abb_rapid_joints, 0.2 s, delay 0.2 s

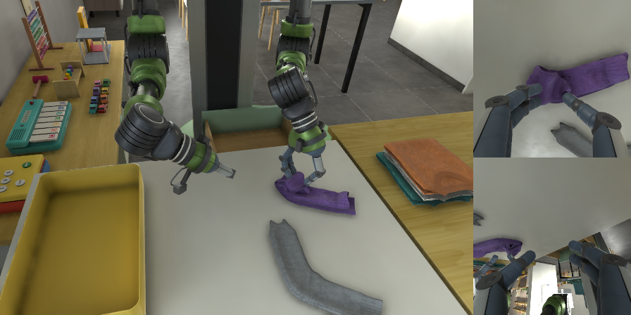R joints -6 24 74 54 -94 148, 538 -30 887, -54 34 -77, -53 -85 0, 51, tips 0 -34 146, 12 33 147, -12 33 147. L joints -13 0 106 -34 -83 -123, 513 186 840, 0 0 -100, 69 73 1, 31, tips 0 25 146, 12 -24 146, -12 -23 147. Torso joints 644. Base. Camera 1128 -34 1416, -76 7 -64, 5 100 4
T_ROB_R: MoveAbsJ [-6.0,23.5,74.2,54.2,-93.6,148.1], vmax, fine, tool0;
T_ROB_R: g_MoveTo 50.8;
T_ROB_R: Set_thumb [0.0,-34.5,145.8];
T_ROB_R: Set_index [11.5,33.3,146.7];
T_ROB_R: Set_middle [-11.5,33.5,147.0];
T_ROB_L: MoveAbsJ [-13.4,-0.1,106.0,-34.5,-83.2,-122.7], vmax, fine, tool0;
T_ROB_L: g_MoveTo 31.4;
T_ROB_L: Set_thumb [0.0,24.9,145.5];
T_ROB_L: Set_index [11.5,-23.8,146.5];
T_ROB_L: Set_middle [-11.5,-23.4,146.7];
Set_torso [644.4];
Set_base [0.0,0.0,0.0];

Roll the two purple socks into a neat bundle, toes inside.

T_ROB_R: MoveAbsJ [-6.0,23.5,74.1,54.2,-93.6,148.1], vmax, fine, tool0;
T_ROB_R: g_MoveTo 50.6;
T_ROB_R: Set_thumb [0.0,-34.0,145.9];
T_ROB_R: Set_index [11.5,32.7,146.8];
T_ROB_R: Set_middle [-11.5,33.2,147.0];
T_ROB_L: MoveAbsJ [-20.3,-3.2,110.6,-39.5,-87.1,-118.2], vmax, fine, tool0;
T_ROB_L: g_MoveTo 46.7;
T_ROB_L: Set_thumb [0.0,32.7,145.5];
T_ROB_L: Set_index [11.5,-30.8,146.5];
T_ROB_L: Set_middle [-11.5,-31.5,146.8];
